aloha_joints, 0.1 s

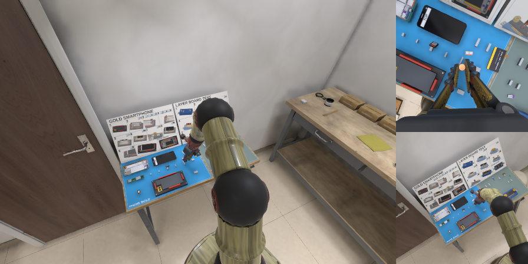R joints 30 25 46 77 39 20 105, 625 -272 69, 33 6 -94, 17 -98 0, 15. Torso joints 346. Camera 41 135 992, 54 -47 -70, -65 -76 0
[0.524, 0.444, 0.797, 1.346, 0.673, 0.354, 1.830, 0.11, 0.346]

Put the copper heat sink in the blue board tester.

[0.618, 0.417, 0.801, 1.358, 0.662, 0.391, 1.765, 0.07, 0.346]
